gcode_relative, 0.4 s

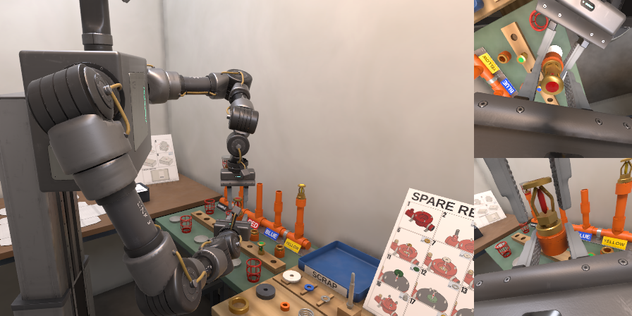R 402 207 185, 31 95 0, 95 -31 0, 37. L 398 198 234, 0 0 -100, -100 8 0, 38. Base. Camera 268 -837 668, 12 96 -25, 99 -12 1

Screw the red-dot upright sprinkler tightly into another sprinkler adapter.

T1 G91 G1 X0.0 Y0.0 Z0.0 A0.0 B0.0 C0.0 S31.5
T2 G91 G1 X0.5 Y0.2 Z-0.1 A0.0 B-0.1 C46.5 S38.4
